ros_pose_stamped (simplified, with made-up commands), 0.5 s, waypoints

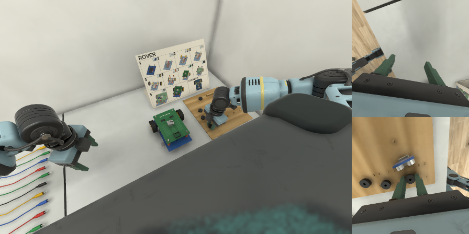R 393 -376 774, -1 0 -100, -100 -1 1, 24. L 432 163 911, 1 0 -100, 88 -47 1, 78. Base. Camera 143 -34 1370, 52 -27 -81, -46 -89 0
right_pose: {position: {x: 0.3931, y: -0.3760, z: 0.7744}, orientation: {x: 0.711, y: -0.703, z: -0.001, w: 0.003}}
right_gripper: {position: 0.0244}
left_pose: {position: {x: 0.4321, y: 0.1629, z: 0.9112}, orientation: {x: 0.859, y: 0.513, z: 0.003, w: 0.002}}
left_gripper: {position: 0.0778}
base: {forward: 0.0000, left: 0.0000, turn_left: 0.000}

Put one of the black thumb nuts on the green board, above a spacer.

right_pose: {position: {x: 0.4018, y: -0.3634, z: 0.8252}, orientation: {x: 0.737, y: -0.676, z: 0.000, w: 0.003}}
right_gripper: {position: 0.0000}
base: {forward: 0.0000, left: 0.0001, turn_left: 0.000}
